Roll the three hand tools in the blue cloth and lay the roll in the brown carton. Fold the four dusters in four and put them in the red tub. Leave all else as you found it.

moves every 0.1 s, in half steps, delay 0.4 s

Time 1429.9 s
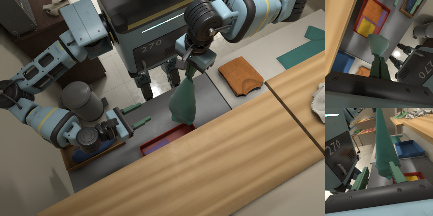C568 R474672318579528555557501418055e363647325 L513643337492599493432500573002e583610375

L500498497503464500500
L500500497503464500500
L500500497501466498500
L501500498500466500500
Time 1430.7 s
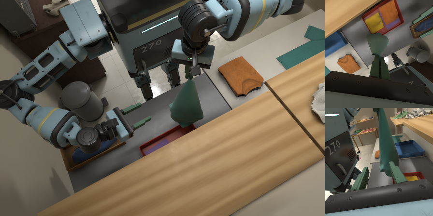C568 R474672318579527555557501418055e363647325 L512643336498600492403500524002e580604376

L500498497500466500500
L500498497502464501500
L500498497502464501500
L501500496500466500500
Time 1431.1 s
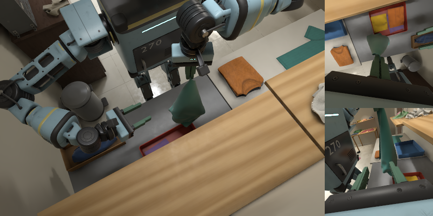C568 R474672318579527555557501418055e363647325 L513643335500600493400500497002e579601377

L500500497500466500500
L500500497500464500500
L500498497500464500500e494484508
L501498498502466501500
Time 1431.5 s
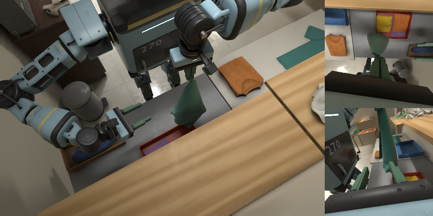C568 R474672318579528555557501418055e363647325 L513643335502600494404500473002e577599377

L500498497500466503500
L500500497500464500500
L500500497500464500500
L500500497500466500500
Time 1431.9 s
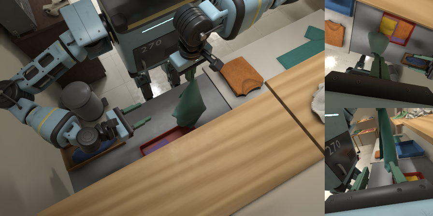C568 R474672318579527555557501418055e363647325 L513643334503600495414500448002e576596378

L500500497502466501500
L500500497502464501500
L501498496500464500500e494486508
L500498497500466500500
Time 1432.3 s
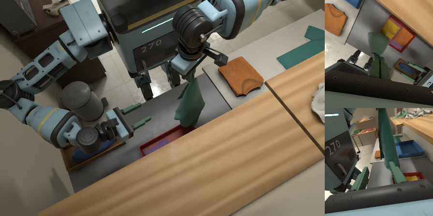C568 R474672318579528555557501418055e363647325 L513642334504600496431500427002e574594379

L500500497500466500500
L501500498500468500500
L501500498500480500500
hold
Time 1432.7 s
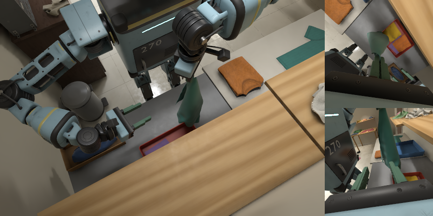C568 R474672318579528555557501418055e363647325 L513642333504600498453500412002e573592379

hold
hold
hold
hold
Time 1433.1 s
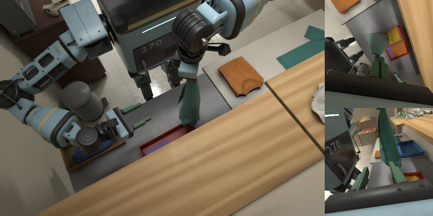C568 R474672318579527555557501418055e363647325 L513642332504600499476500403002e572591380

hold
hold
hold
hold
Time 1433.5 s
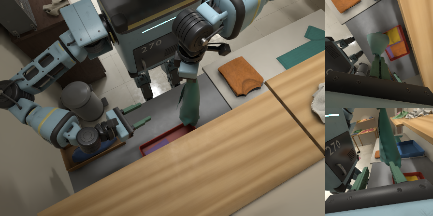C568 R474672318579528555557501418055e363647325 L513642332504600499477500403002e572591380

L500500500500498500500
hold
hold
hold
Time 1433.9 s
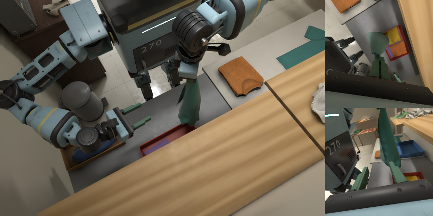C568 R474672318579528555557501418055e363647325 L513642332504600499477500403002e572591380

hold
hold
hold
hold
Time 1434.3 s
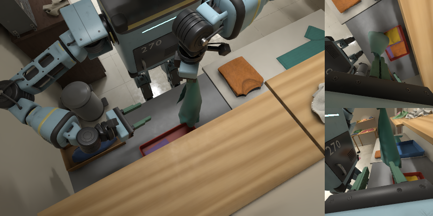C568 R474672318579528555557501418055e363647325 L513642332504600499478500403002e572591380

hold
hold
hold
hold
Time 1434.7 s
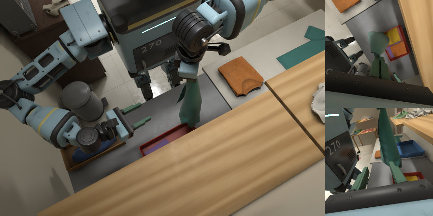C568 R474672318579527555557501418055e363647325 L513642332504600499478500403002e572591380

hold
hold
hold
hold
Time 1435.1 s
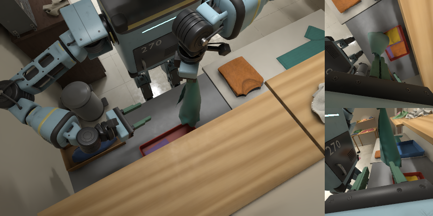C568 R474672318579527555557501418055e363647325 L513642332504600499478500403002e572591380

hold
hold
hold
L499502502508500509500
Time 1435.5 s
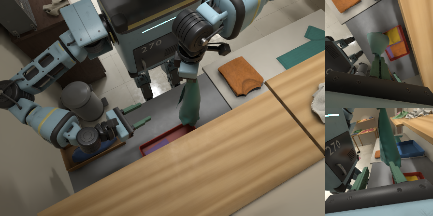C568 R474672318579528555557501418055e363647325 L513642332504600499478500403002e572591380

L499504502516500516500
L502506501519500518500
L500506503519498518500
L497504503519498518500
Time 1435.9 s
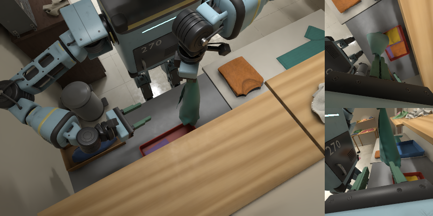C568 R474672318579527555557501418055e363647325 L513642332503600500477500403002e572591380

L499504502519500518500e511524491
L499504502519500518500
L499504502519498518500
L499504502520498520500
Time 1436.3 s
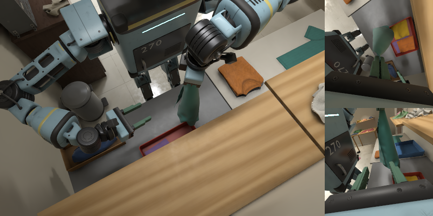C568 R474672318579528555557501418055e363647325 L512643333489598514477511403002e575597377

L499504502519500518500
L499504502519500518500
L499502502517500517500
L500500503511500509500
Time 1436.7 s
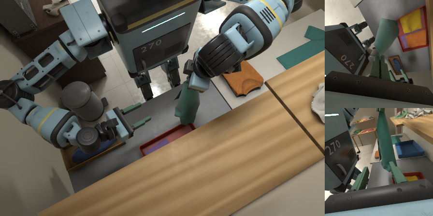C568 R474672318579528555557501418055e363647325 L512644333477594525476520405002e577602375

hold
L500500500
L500500500500500500500
hold
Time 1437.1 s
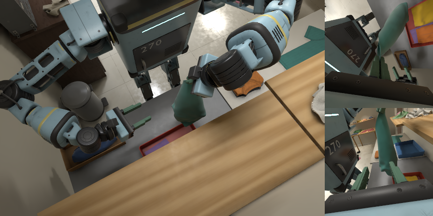C568 R474672318579528555557501418055e363647325 L512645333465585538472529408002e579609372

hold
hold
hold
hold
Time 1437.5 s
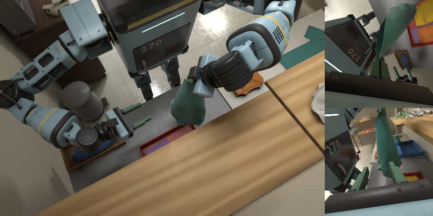C568 R474672318579528555557501418055e363647325 L512645334464585539472530409002e579610372

hold
hold
hold
hold
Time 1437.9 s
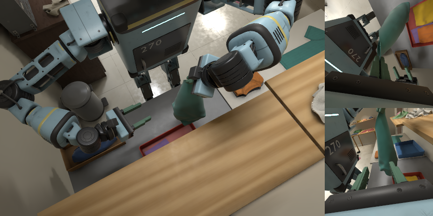C568 R474672318579528555557501418055e363647325 L512645334464584539472530409002e579610372

hold
hold
hold
hold
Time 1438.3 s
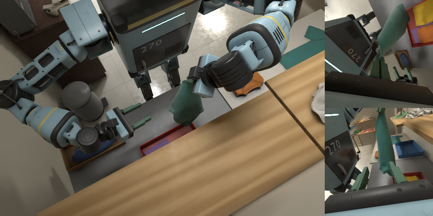C568 R474672318579527555557501418055e363647325 L512645334464584539472530409002e579610372

hold
hold
hold
hold
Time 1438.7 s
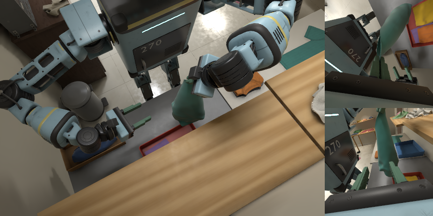C568 R474672318579527555557501418055e363647325 L512645334464584539472530409002e579610372

hold
hold
hold
hold
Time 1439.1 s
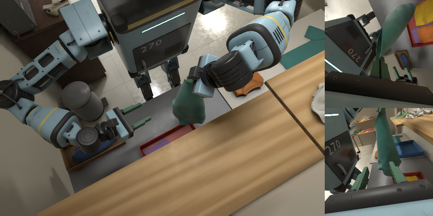C568 R474672318579527555557501418055e363647325 L512645334464584539472530409002e579610372

hold
hold
hold
hold
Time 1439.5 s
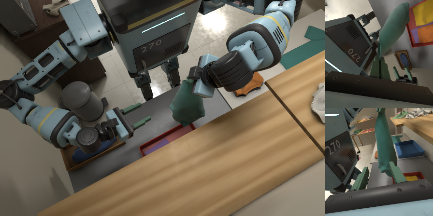C568 R474672318579528555557501418055e363647325 L512645334464584539472530409002e579610372

hold
hold
hold
hold
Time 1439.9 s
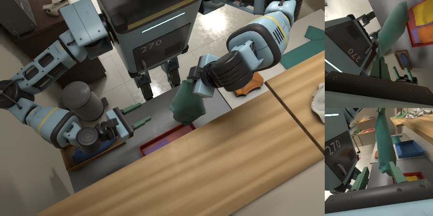C568 R474672318579528555557501418055e363647325 L512645334464584539472530409002e579610372

hold
hold
hold
hold
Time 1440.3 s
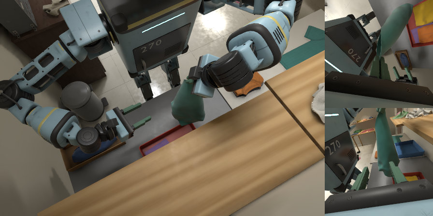C568 R474672318579528555557501418055e363647325 L512645334464584539472530409002e579610372

hold
hold
hold
hold
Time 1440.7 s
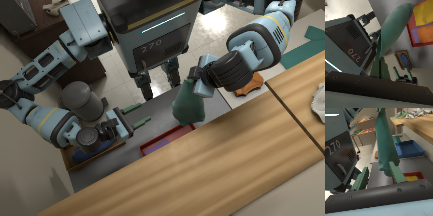C568 R474672318579528555557501418055e363647325 L512645334464584539472530409002e579610372

hold
hold
hold
hold
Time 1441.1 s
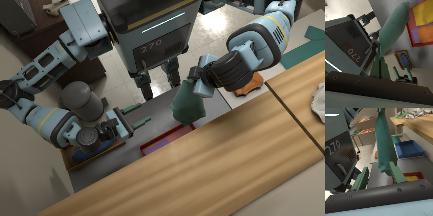C568 R474672318579528555557501418055e363647325 L512645334464584539472530409002e579610372

hold
hold
hold
hold
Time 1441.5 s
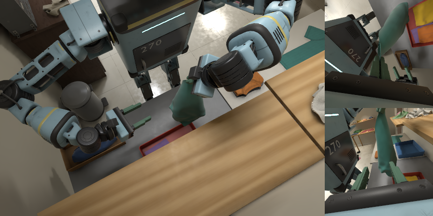C568 R474672318579527555557501418055e363647325 L512645334464584539472530409002e579610372

hold
hold
hold
hold
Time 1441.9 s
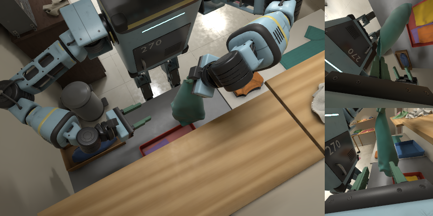C568 R474672318579528555557501418055e363647325 L512645334464584539472530409002e579610372

hold
hold
hold
hold
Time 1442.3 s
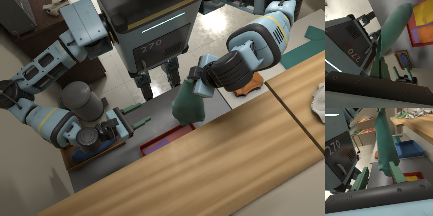C568 R474672318579528555557501418055e363647325 L512645334464584539472530409002e579610372

hold
hold
hold
hold
